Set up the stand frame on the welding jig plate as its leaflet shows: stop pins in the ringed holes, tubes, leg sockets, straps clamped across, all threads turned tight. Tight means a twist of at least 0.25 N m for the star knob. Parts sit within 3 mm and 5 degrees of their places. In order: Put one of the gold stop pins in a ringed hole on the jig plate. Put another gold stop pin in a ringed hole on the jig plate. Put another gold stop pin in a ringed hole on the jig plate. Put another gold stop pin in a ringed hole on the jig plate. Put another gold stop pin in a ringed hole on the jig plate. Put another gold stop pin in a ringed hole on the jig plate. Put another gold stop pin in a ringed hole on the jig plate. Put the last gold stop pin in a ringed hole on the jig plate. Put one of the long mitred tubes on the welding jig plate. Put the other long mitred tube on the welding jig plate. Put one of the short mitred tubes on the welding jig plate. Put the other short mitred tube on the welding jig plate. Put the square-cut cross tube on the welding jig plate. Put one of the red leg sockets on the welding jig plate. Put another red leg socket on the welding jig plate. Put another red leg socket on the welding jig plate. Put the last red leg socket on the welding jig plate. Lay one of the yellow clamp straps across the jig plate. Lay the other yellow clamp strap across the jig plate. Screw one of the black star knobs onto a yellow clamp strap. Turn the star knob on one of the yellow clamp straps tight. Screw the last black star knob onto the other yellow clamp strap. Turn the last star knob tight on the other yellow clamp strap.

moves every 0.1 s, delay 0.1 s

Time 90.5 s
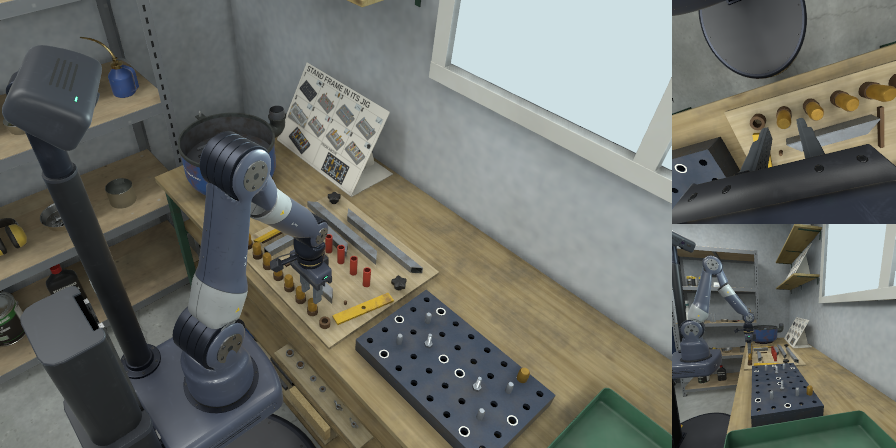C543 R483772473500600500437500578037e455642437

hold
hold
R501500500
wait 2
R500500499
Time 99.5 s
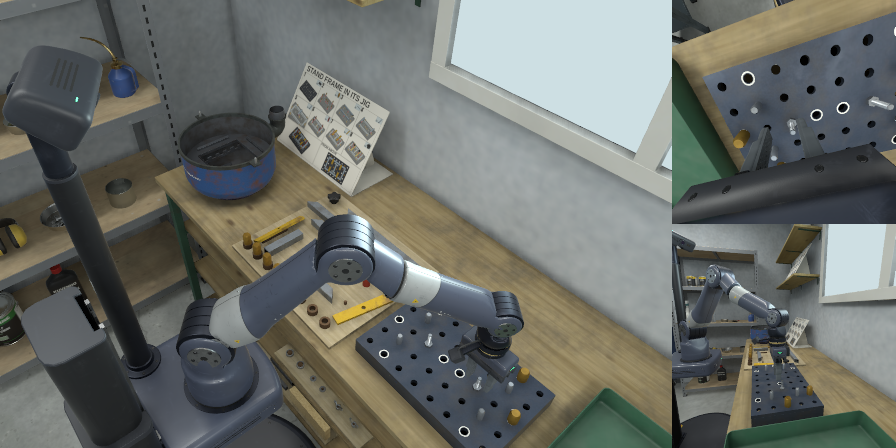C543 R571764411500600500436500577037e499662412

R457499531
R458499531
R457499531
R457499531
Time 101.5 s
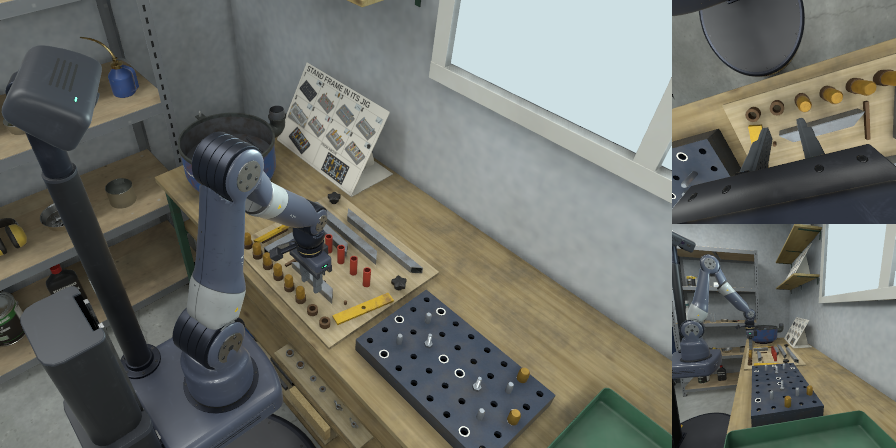C543 R479767479500600500436501577037e451641437

R484515513
R494510505
hold
hold
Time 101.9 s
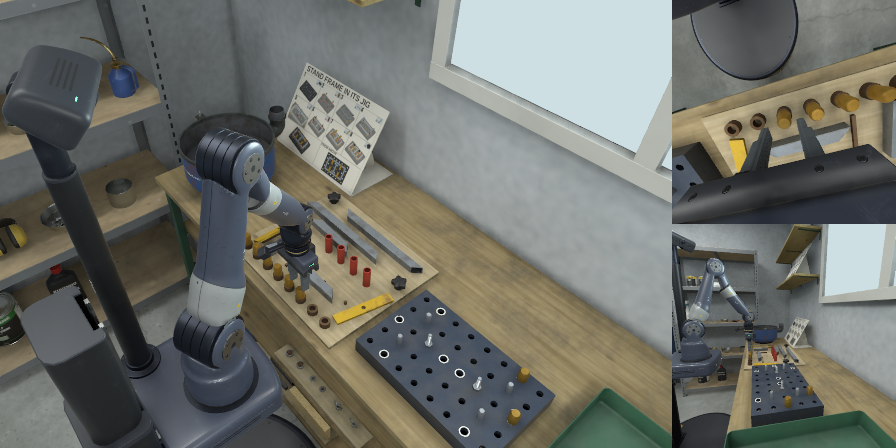C543 R475772483500600500436500577037e452643442

R500499500
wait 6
R501500499
hold
R501500499
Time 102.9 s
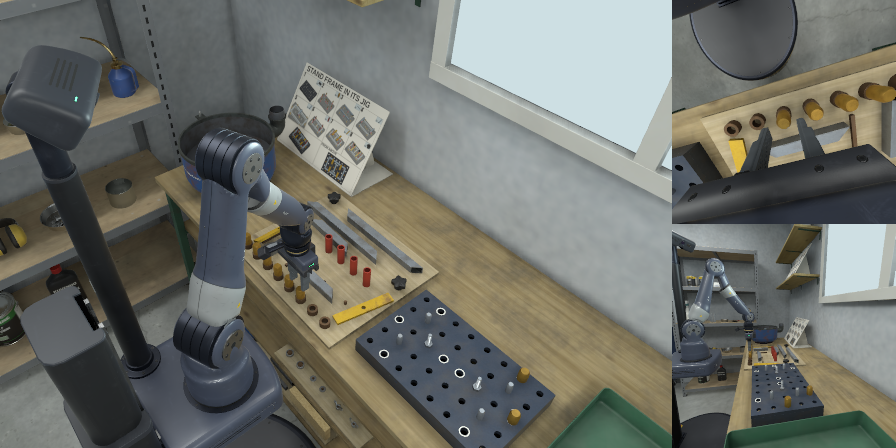C543 R475772483500600500436500577037e452643442

hold
hold
R500508499
R500516499
R500519499
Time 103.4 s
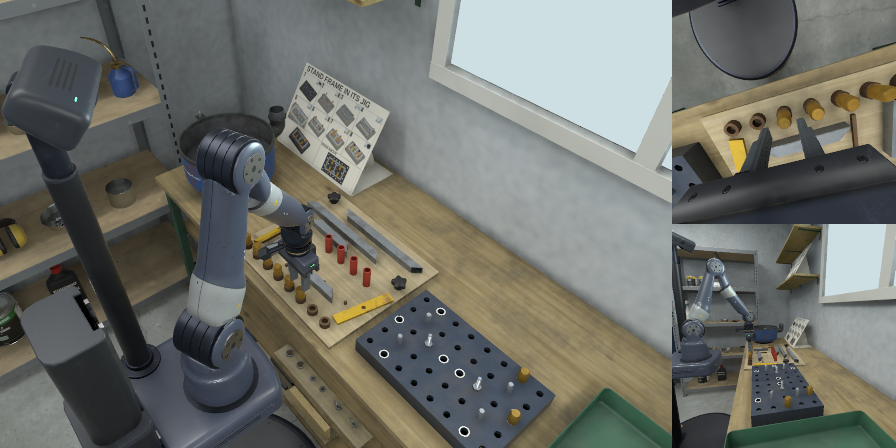C543 R475774483500600500436500577037e454645445

R501518500
R500515500
R500511499
hold
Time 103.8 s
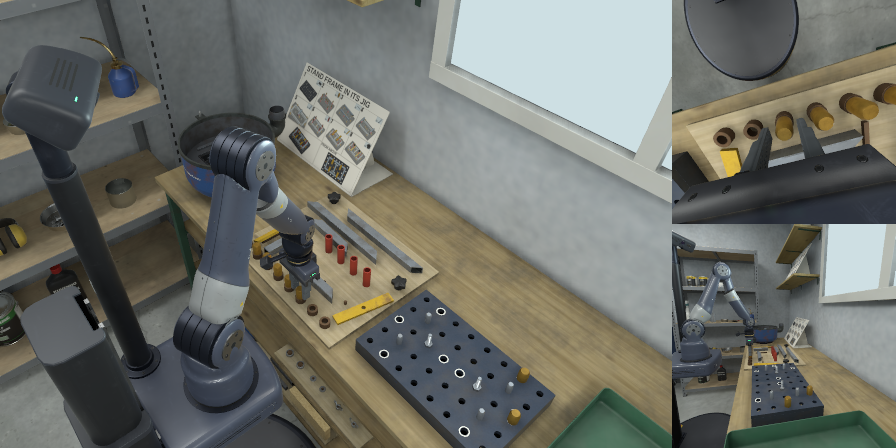C543 R475782483500600500436500577037e457648451

R500501499
hold
hold
R500500499500501500462
hold
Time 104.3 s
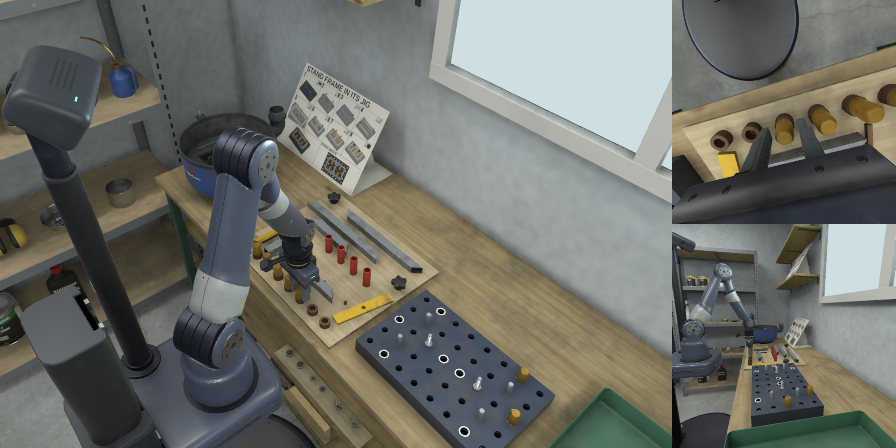C543 R475783483500600500437500578033e457648451

R500500499500500500500
hold
hold
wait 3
R500487500
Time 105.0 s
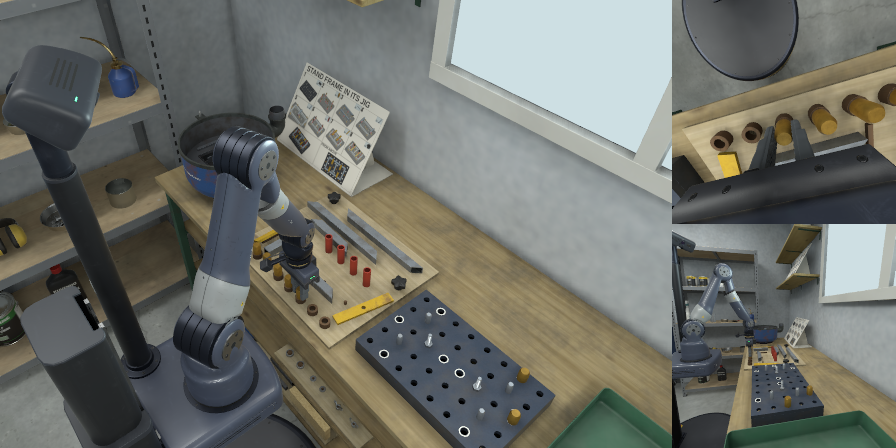C543 R475783483500600500437500578022e457648451

R501475499
R506471493
R512474487
R522481477
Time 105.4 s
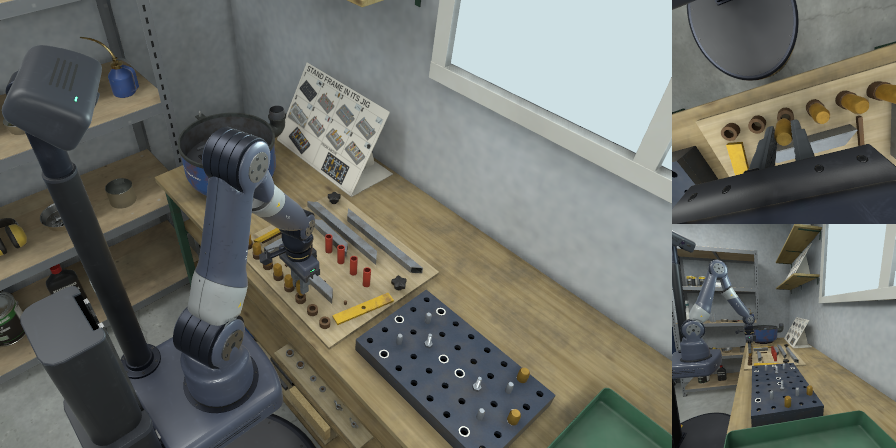C543 R478772480500600500437500577022e453643441

R532489467
R536495462
R536499462
R537500462
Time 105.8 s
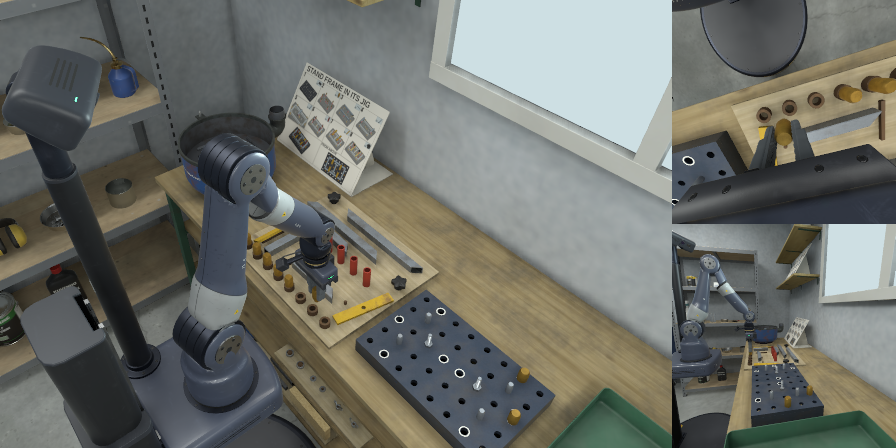C543 R490769467499600501437499578022e457641432

R538500462
R537500462
R537500462
R537500462
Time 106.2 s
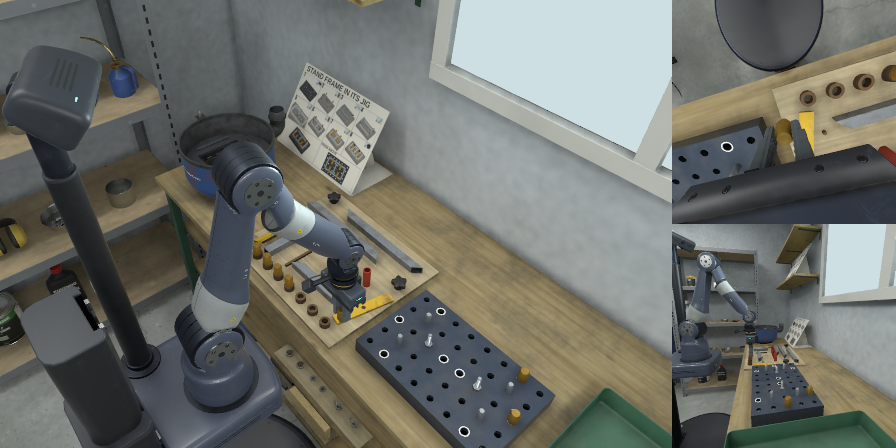C543 R506769451499600501437499578022e464642426

R537500461
R537500461
R538500462
R537500463
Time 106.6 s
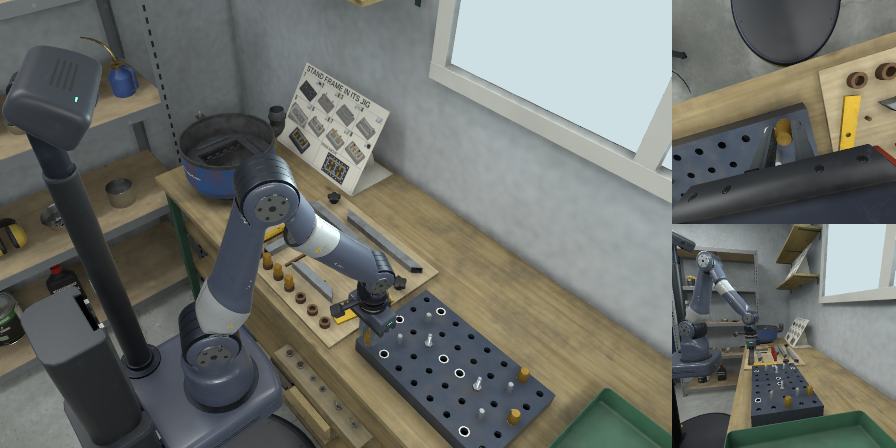C543 R522769434500600501437499578022e472645420

R537500462
R537500461
R537500462
R536500463
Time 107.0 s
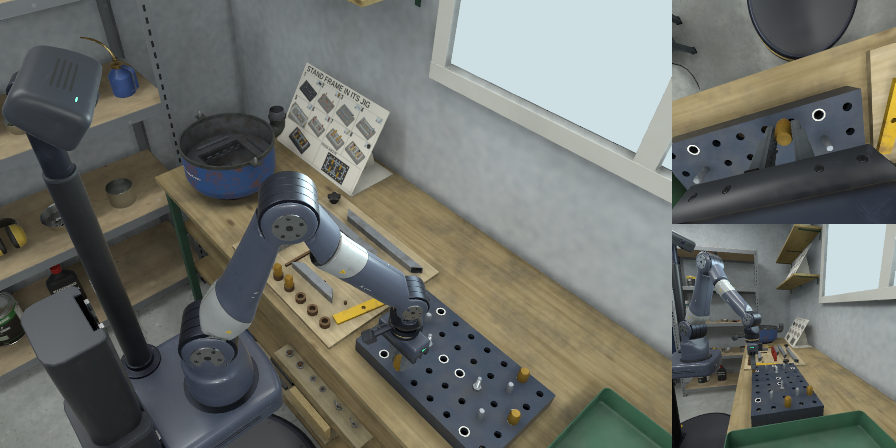C543 R540769415500600501437499577022e482649413

R536500463
R536500463
R536501463
R534502464
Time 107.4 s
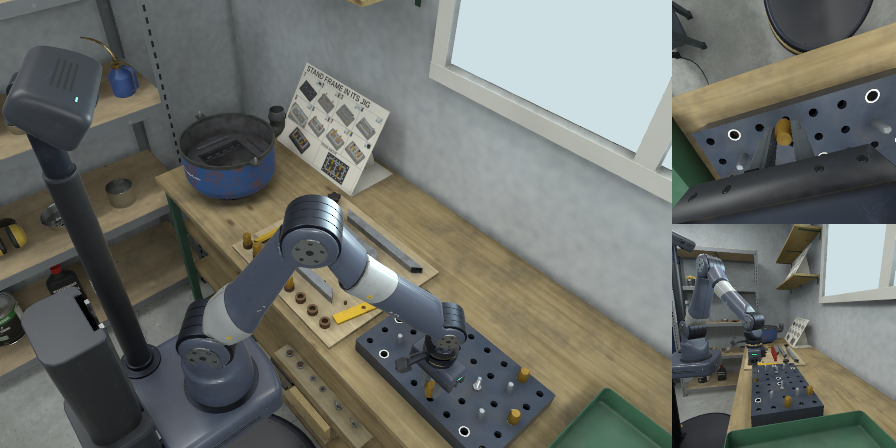C543 R556769399500600501437499577022e492656406

R531503467
R524504475
R516504484
R507502493
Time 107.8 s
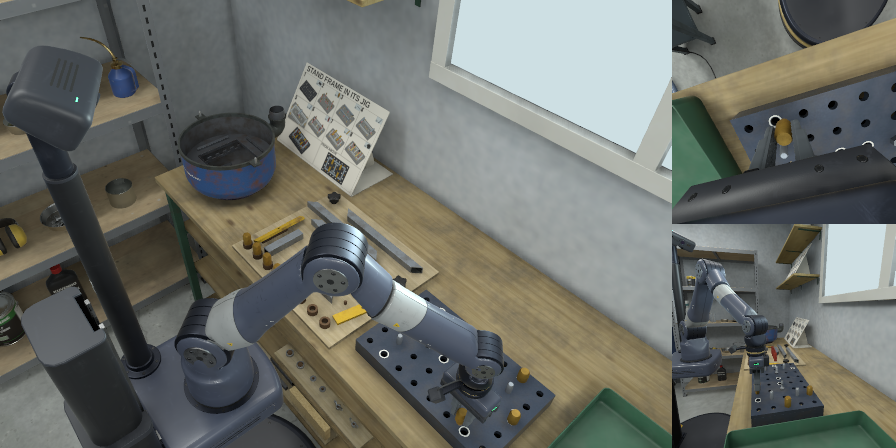C543 R566771388500600500437499577022e499664400

R501500498
hold
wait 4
R499499501
hold
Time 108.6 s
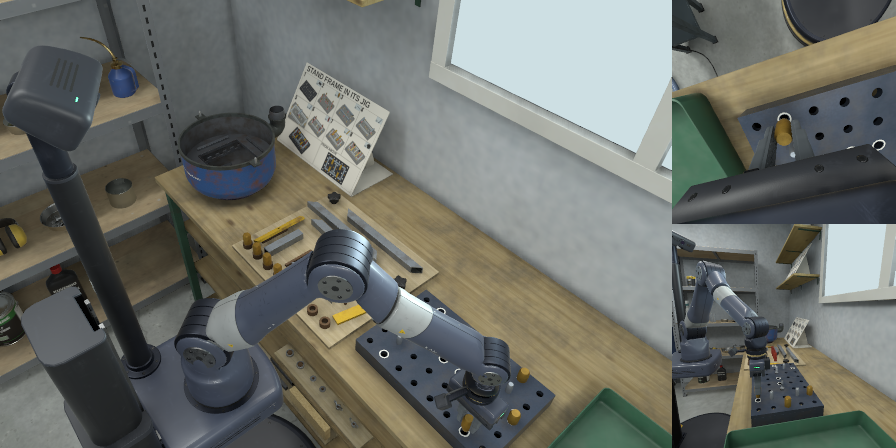C543 R567771387500600500437500577022e500664400

hold
hold
R499504500
R499510500
R499511500
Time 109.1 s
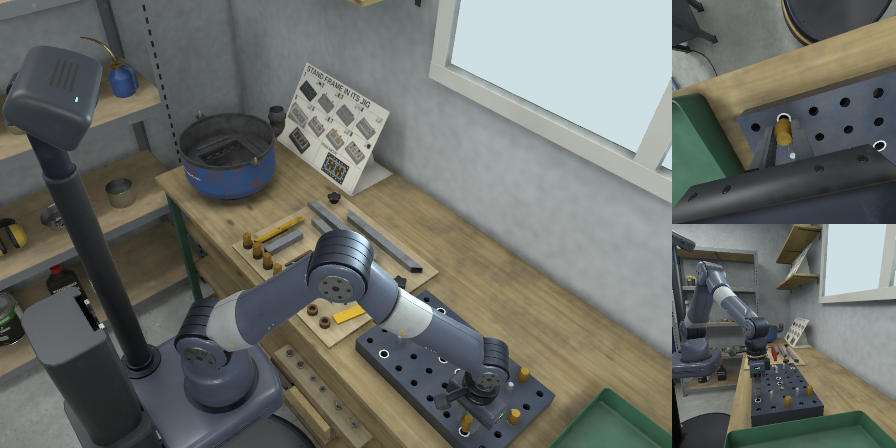C543 R567774387500600500437500577022e500665400

R499509500
R499509500500500499500
R499508501
R499505500
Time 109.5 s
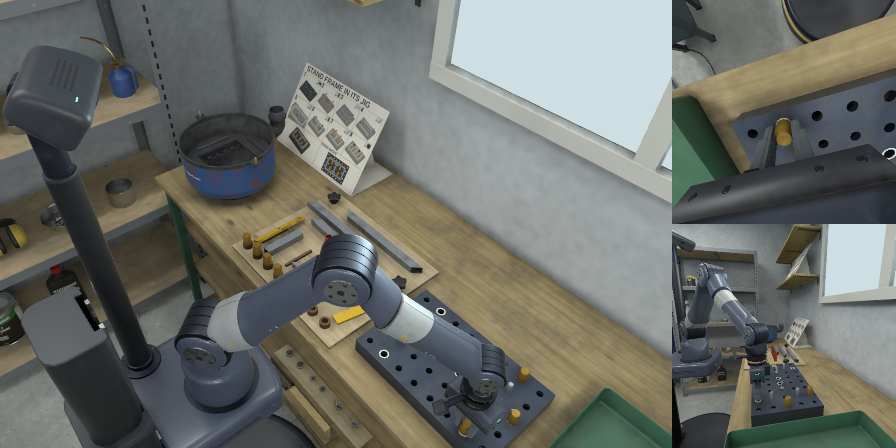C543 R567778387501600500437500577022e502667400

hold
R499500500
hold
R499500500500500500515
hold
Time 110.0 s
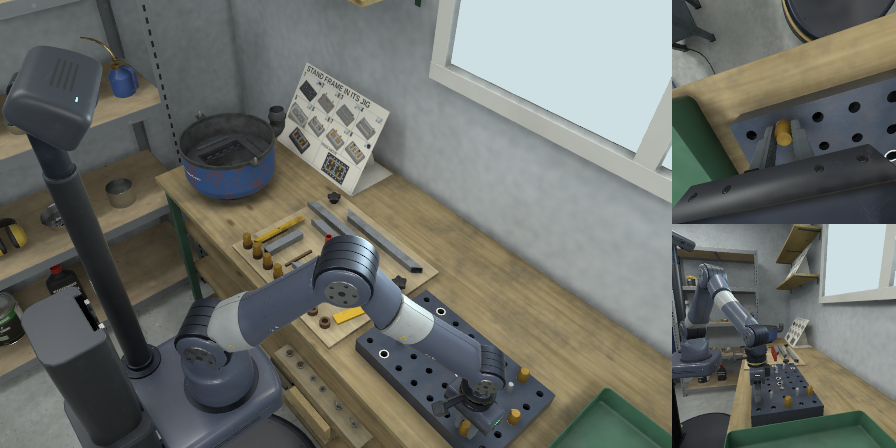C543 R567778387501600500437500577032e502667400

hold
hold
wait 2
R500487500
R499475501
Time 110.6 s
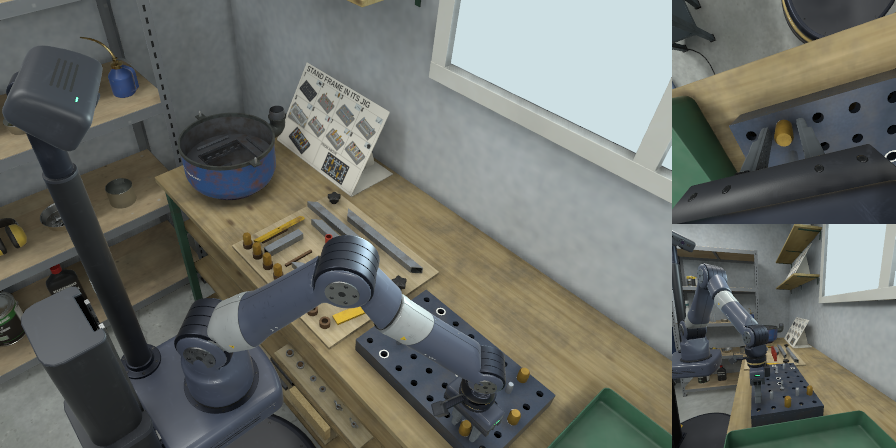C543 R567778387500600500437500577037e501666400

R497473502
R494479506
R485486516
R474493526
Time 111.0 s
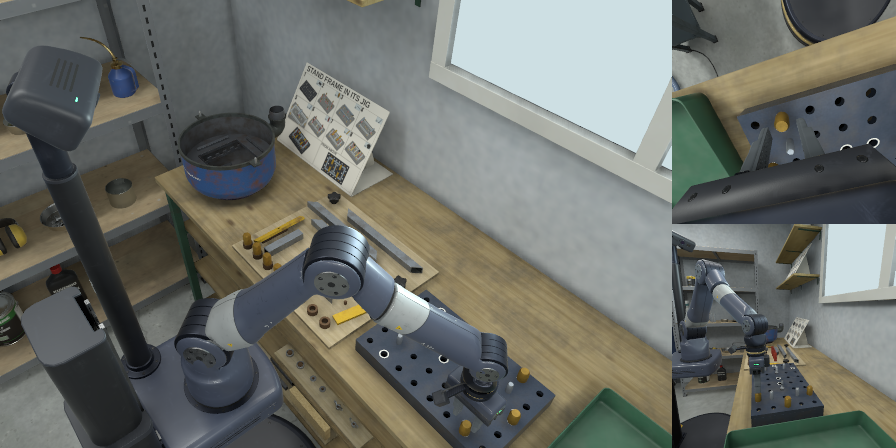C543 R565768389501600500437500577037e496660402

R467497534
R464499537
R462499539
R462499539
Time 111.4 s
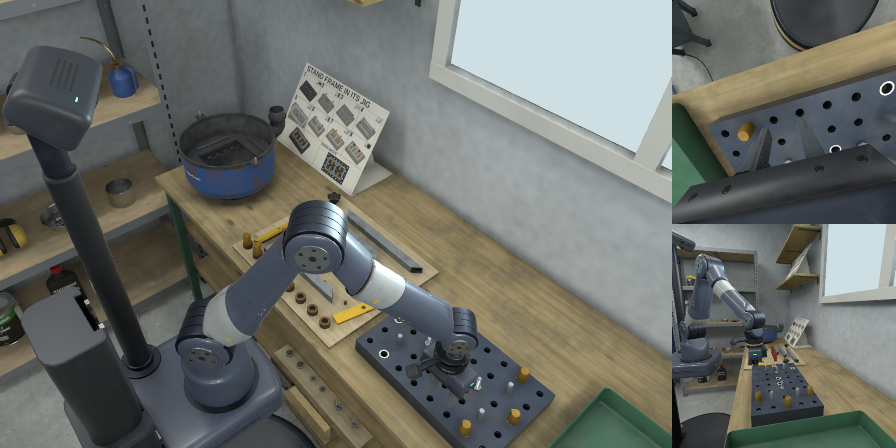C543 R551767405501600500437501577037e486652410

R463499538
R463499538
R463500538
R463500538
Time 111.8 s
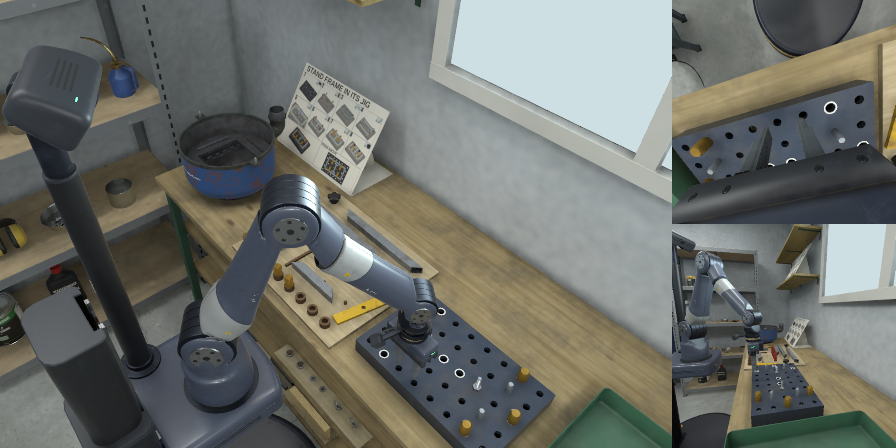C543 R534767422501600500437501578037e475646417

R462499538
R462499539
R462500539
R463500539
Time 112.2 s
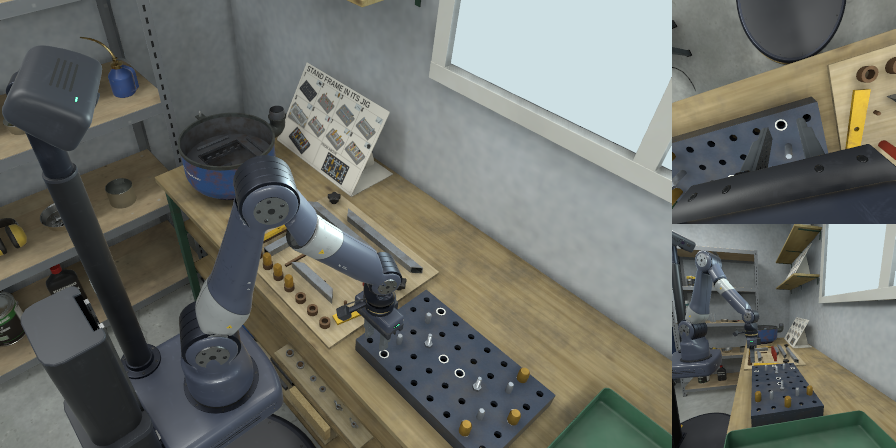C543 R518767439501600500437501578037e466642423

R463500538
R462499539
R463499539501500501500
R463500539
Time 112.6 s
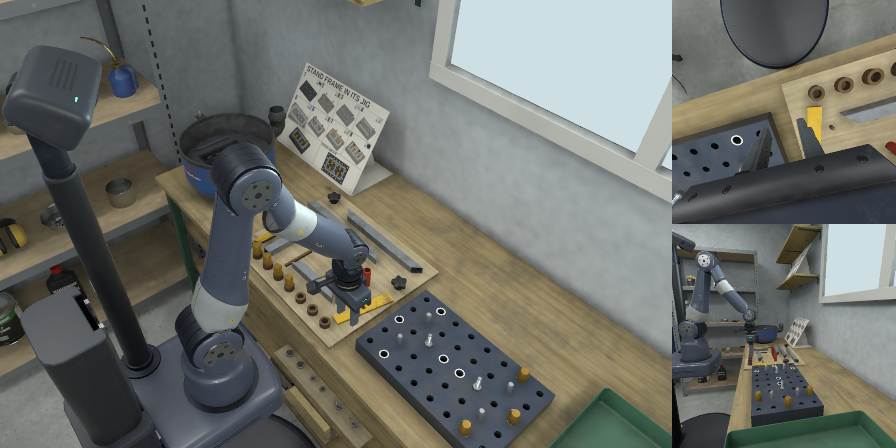C543 R501767456501600500437501578037e458641429

R463500539
R463500538
R463501539
R463502539
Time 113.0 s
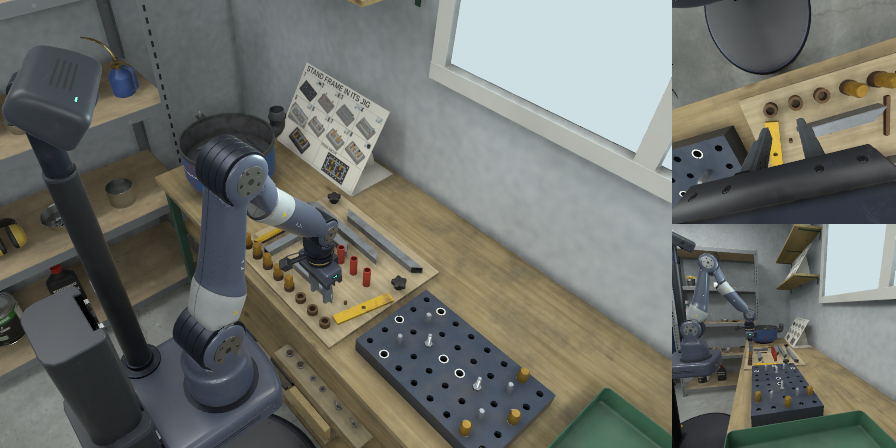C543 R485767474501600500437501578037e452641435

R464504538
R466506537
R474509528
R483511519
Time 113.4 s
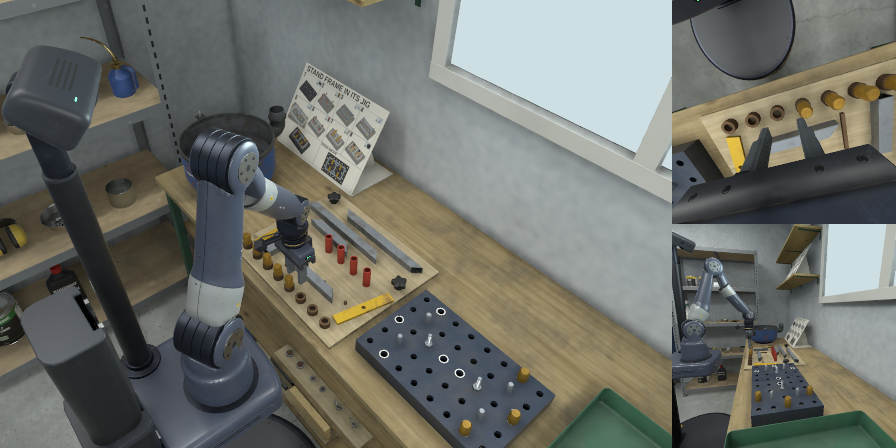C543 R470769489501600500437501578037e449643444

R492508510
hold
hold
hold
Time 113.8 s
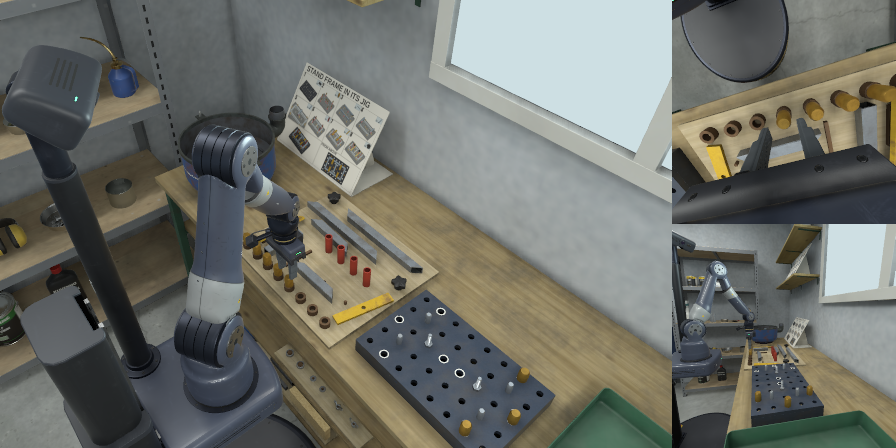C543 R467772493500600500437500578037e449645448

hold
hold
R501500498
hold
R501499499
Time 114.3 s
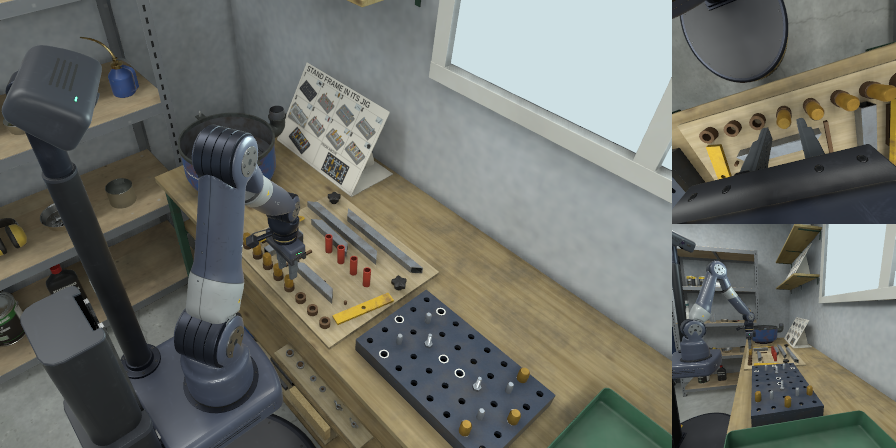C543 R467772493500600500437500578037e449645447

hold
hold
R500508499
R500516500
R500519500
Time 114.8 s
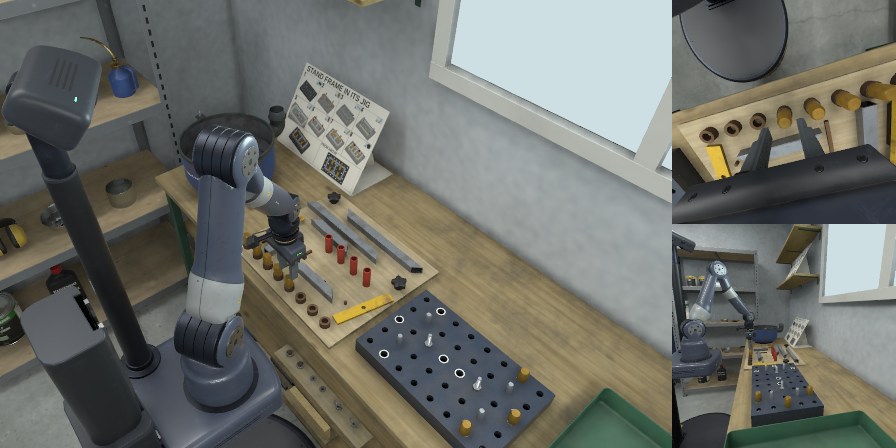C543 R467774493500600500437500578037e450646450

R500517500
R501514499
R501511499
R500505499
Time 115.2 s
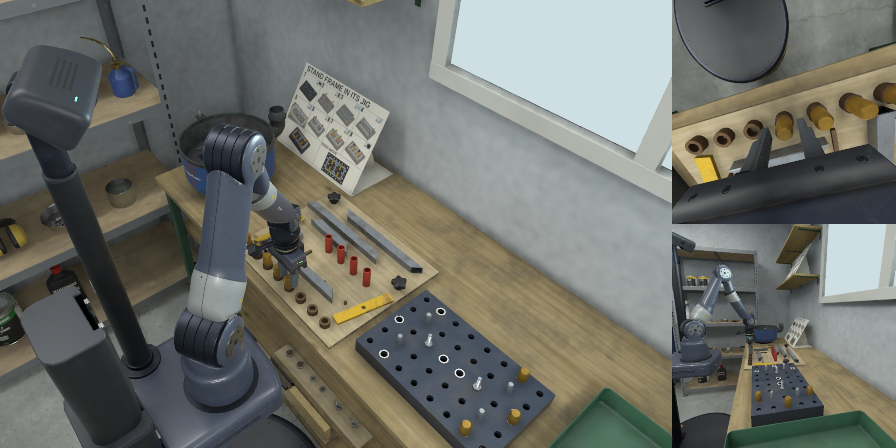C543 R467782493500600500437500578037e452649456

hold
hold
hold
R500500499500500500462
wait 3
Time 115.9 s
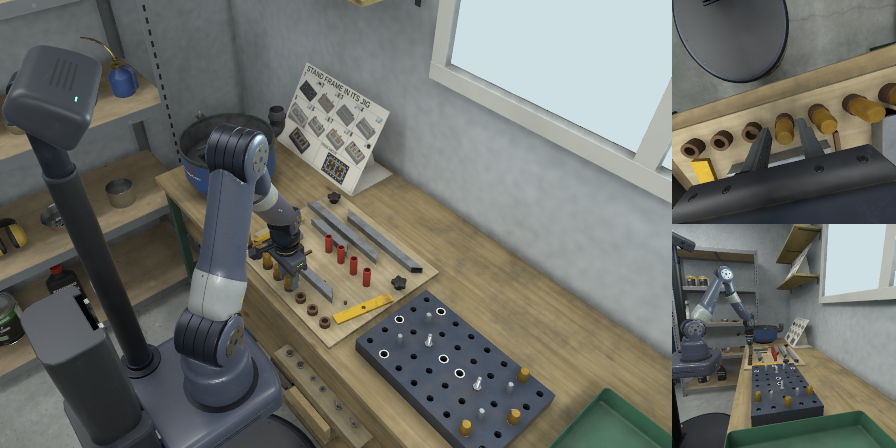C543 R467783493500600500437500578037e452650456

hold
hold
hold
hold
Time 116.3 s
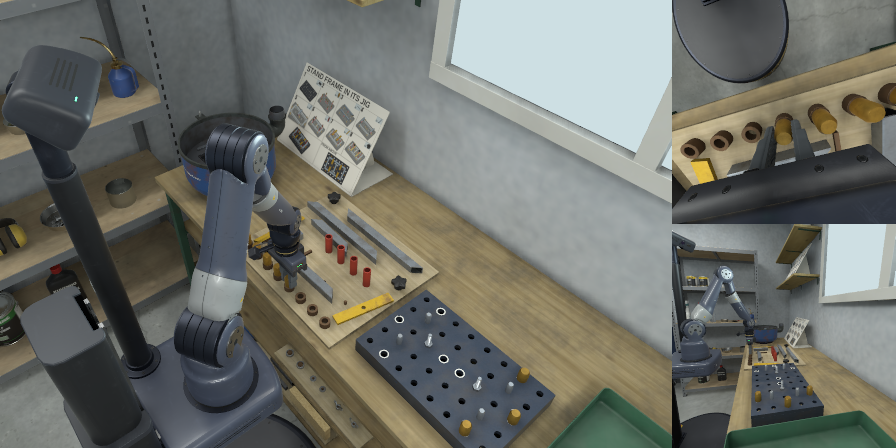C543 R467783493500600500437500578022e452649456

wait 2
R501486499
R502472498
R510462493
R519460487
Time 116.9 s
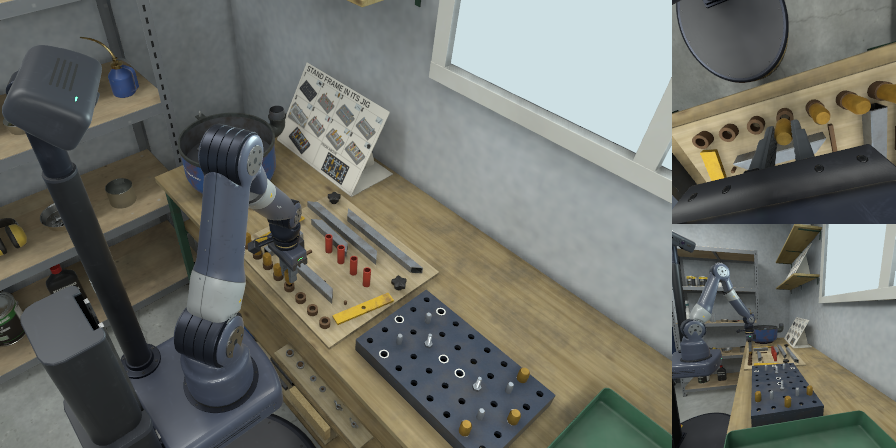C543 R469773492500600500437500577022e450645447

R530465480
R538478474
R543488470
R544495469
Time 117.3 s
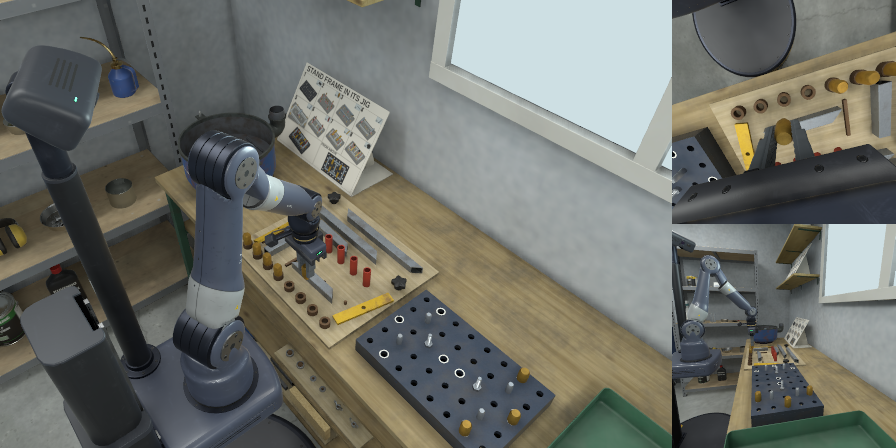C543 R484762482500600501437499578022e451641435

R546498468
R546500468
R546500469
R546500469
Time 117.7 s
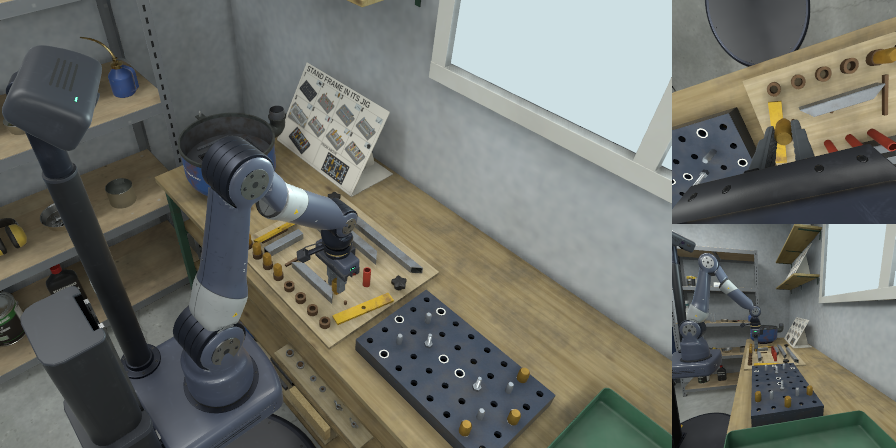C543 R506761466500600501437499578022e459642431

R545500469
R545500469
R546501468
R545501469
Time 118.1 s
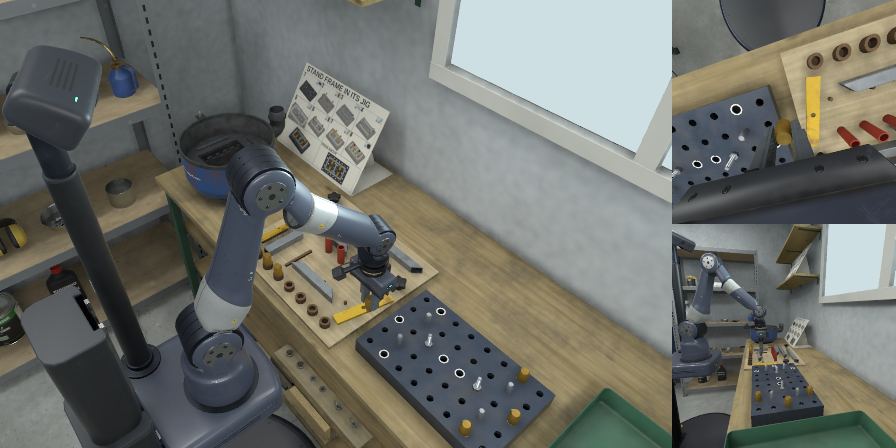C543 R524761454500600501437499578022e469644428

R545500470
R546500469
R545501469
R545502469
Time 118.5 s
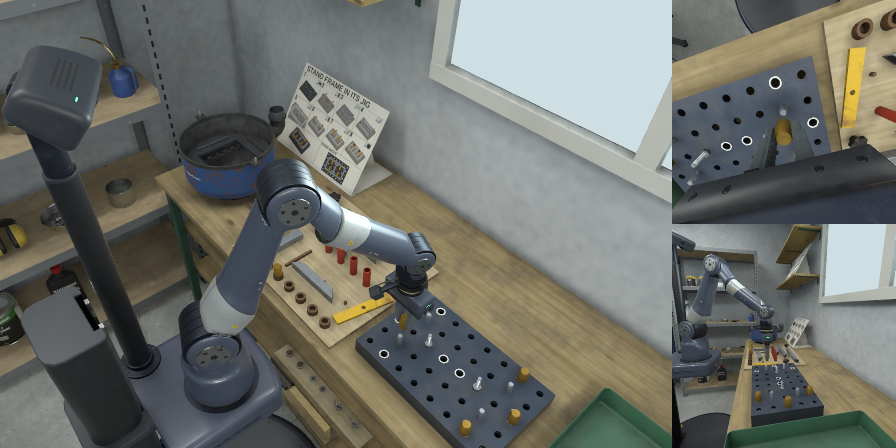C543 R543761441500600501437499578022e481649424

R545503469
R544506470
R543511471
R538515474
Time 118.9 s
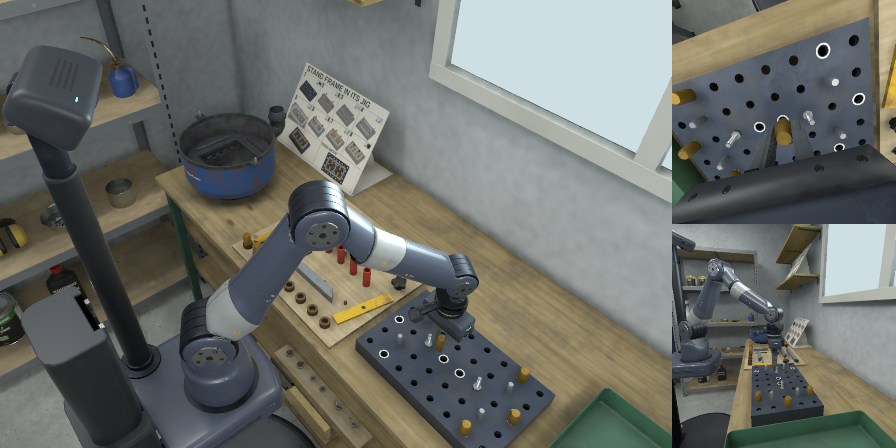C543 R563764428500600501437499577022e494658419

R526518482
R513518491
R505510497
hold
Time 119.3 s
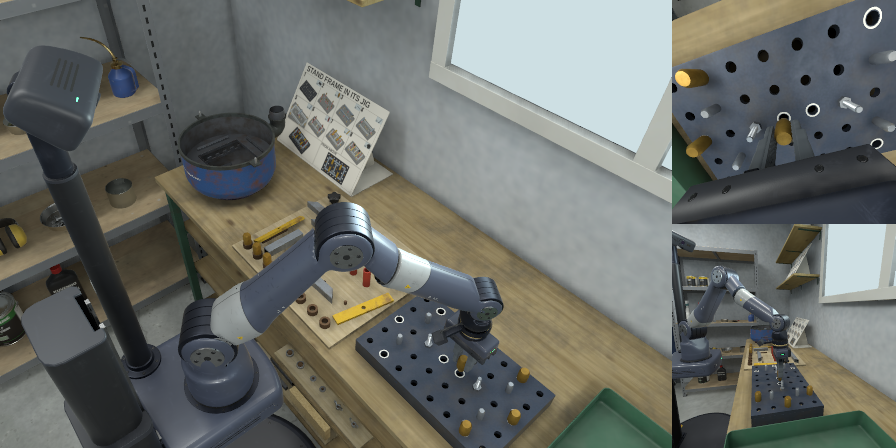C543 R571771422500600500437500577022e501665417

R499499500
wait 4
R498499500
hold
hold
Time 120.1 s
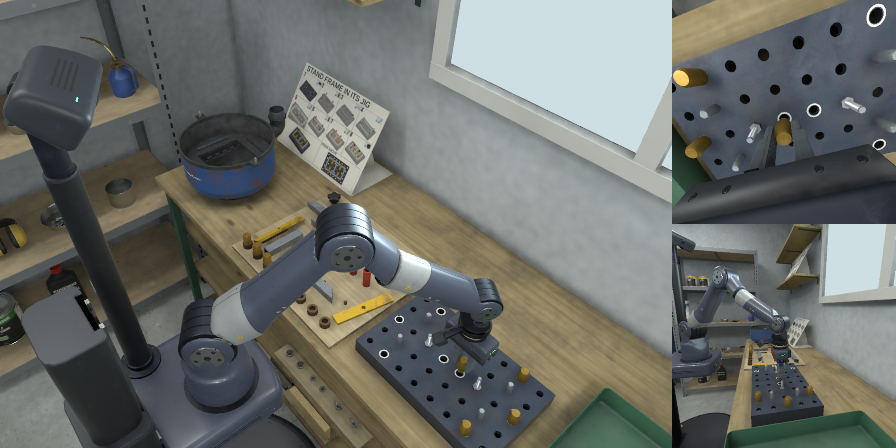C543 R571771422500600500437500577022e501665417

hold
R499504501
R499509501
R500511500
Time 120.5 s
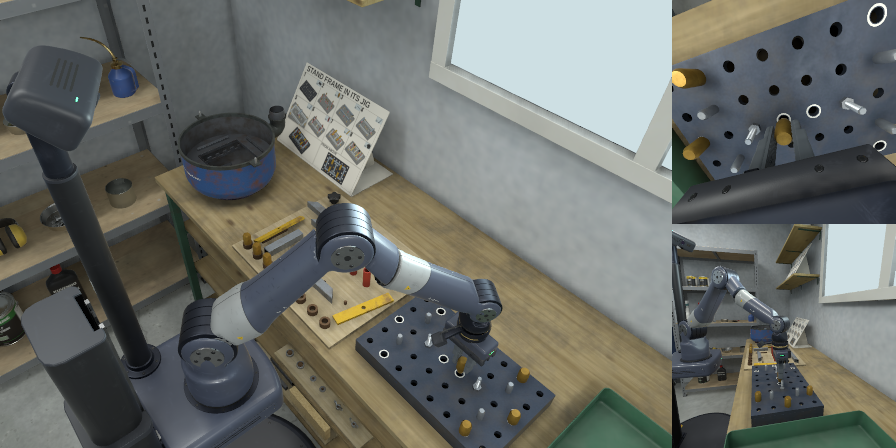C543 R571774423500600500437500577022e502666417

R500509500
R499509500
R499509500
hold
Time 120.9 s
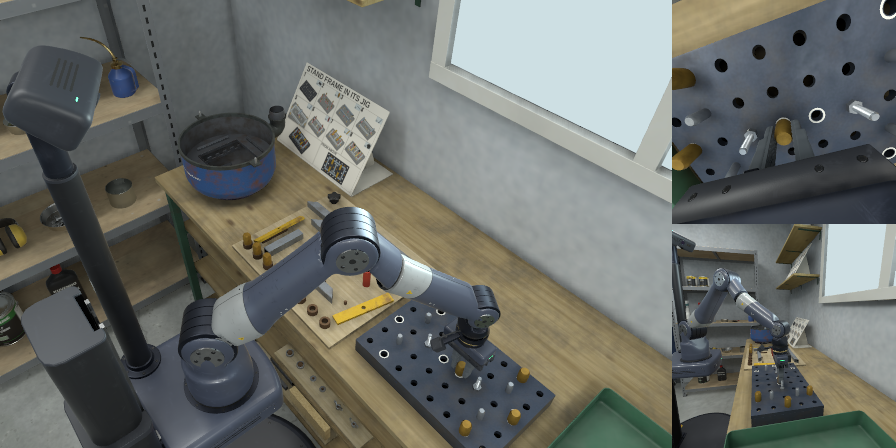C543 R571778423500600500437500577022e504668418

hold
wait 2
R499500500500500500515
hold
hold
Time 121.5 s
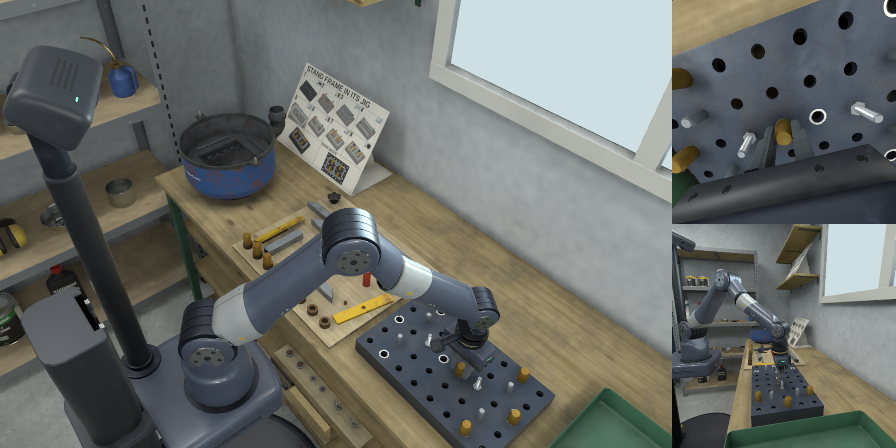C543 R571778423500600500437500577031e504668418

hold
hold
hold
R500487500
R499474500
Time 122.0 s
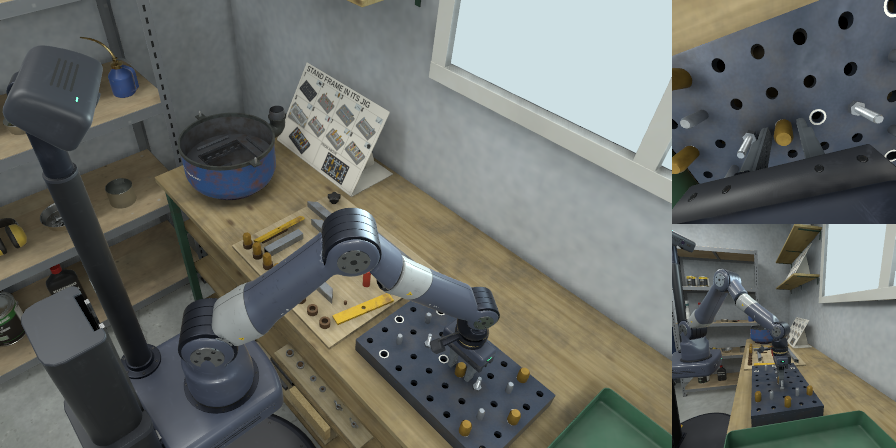C543 R570778423500600500437500577037e503667418

R497472501
R492479505
R480487514
R468493522
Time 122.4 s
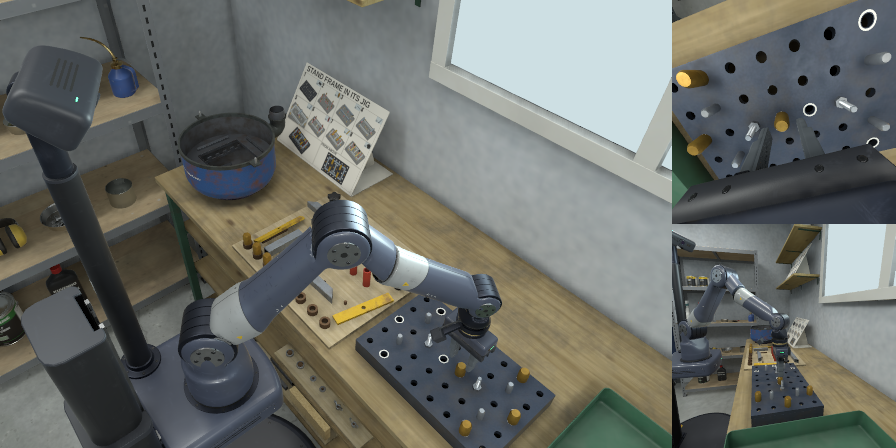C543 R566767426500600500437500577037e497661419

R460497527
R455499531
R454499532
R453499532
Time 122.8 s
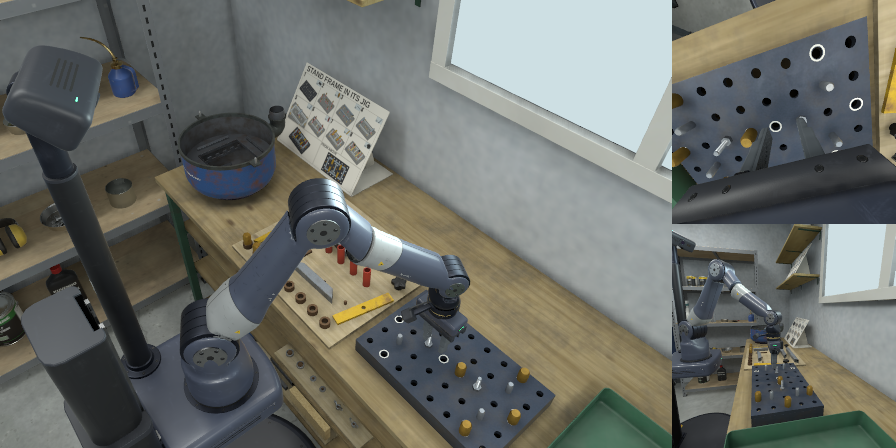C543 R551767437501600500437500577037e486653424

R453499532
R454499532
R454500532
R455500531
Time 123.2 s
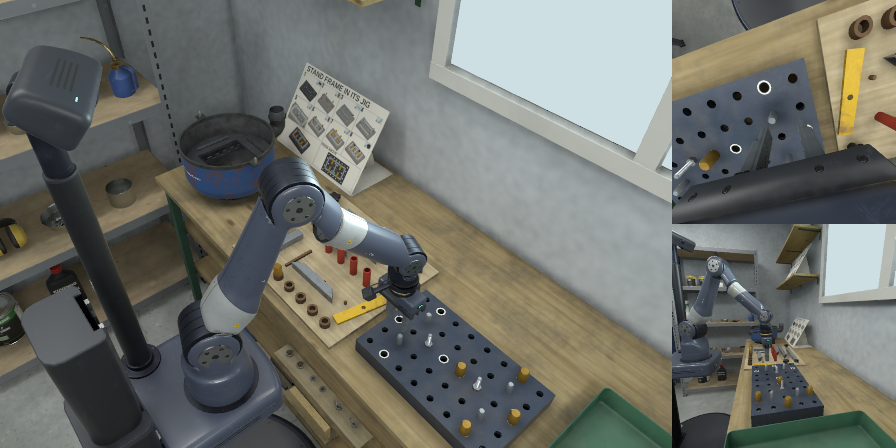C543 R530767452501600500437500578037e474647430

R455499532
R454499532
R454500532
R455500532
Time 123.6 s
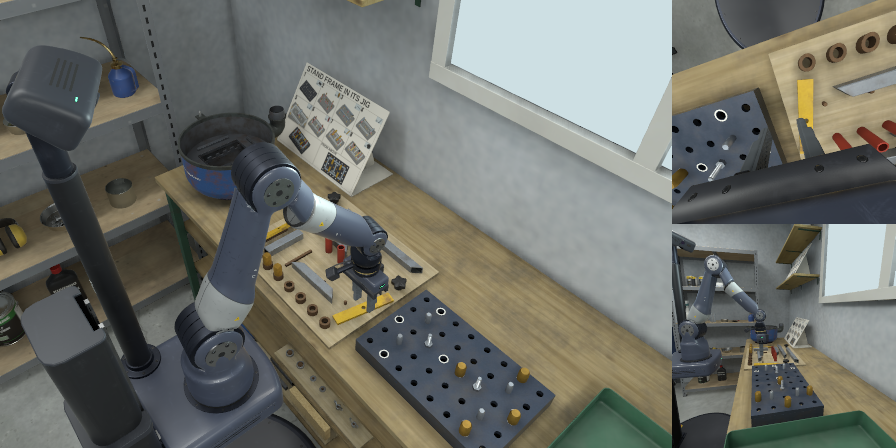C543 R511767466501600500437501578037e464644434

R455499532
R455499532
R455500532
R455500532
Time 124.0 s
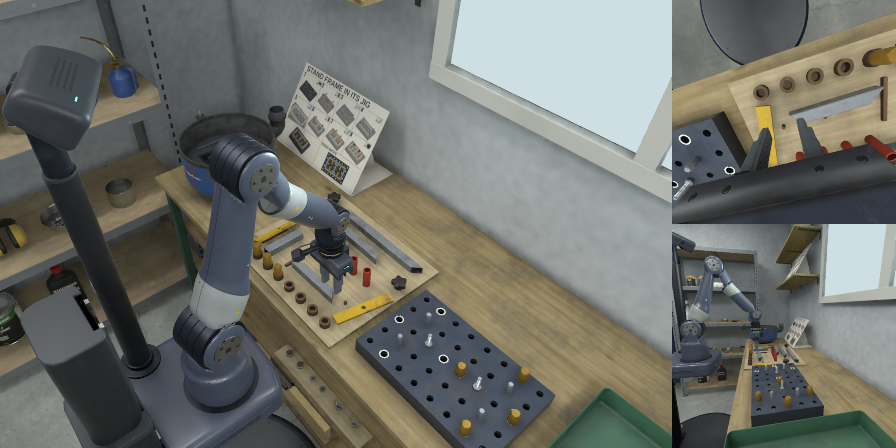C543 R491767480501600500437501578037e456643439

R455501532
R455502533
R456504532
R459506529
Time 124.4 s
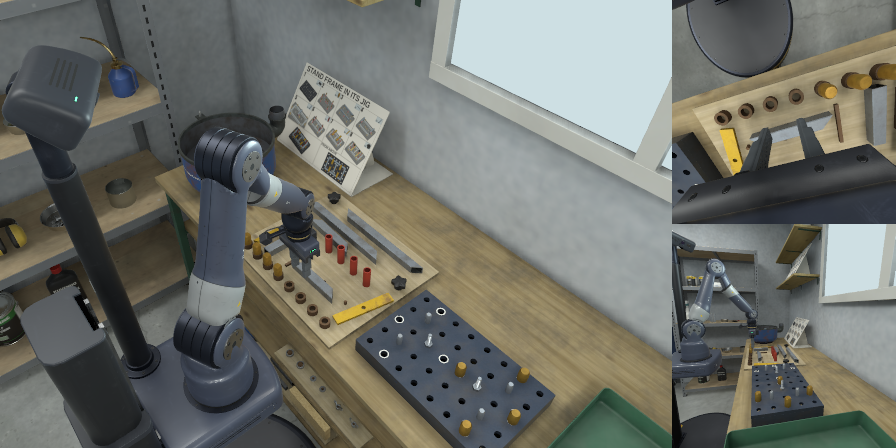C543 R471768494501600500437501578037e448644446

R469509523
R480510515
R490507508
hold
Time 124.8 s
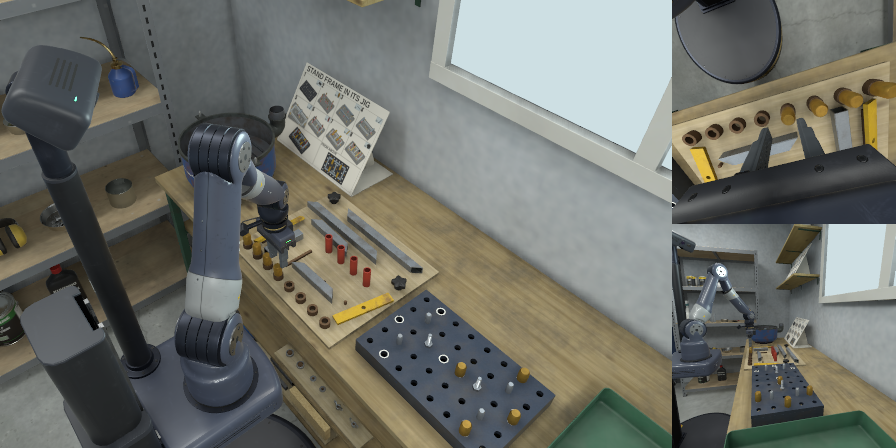C543 R458772503500600500437500578037e445647453

hold
hold
hold
hold
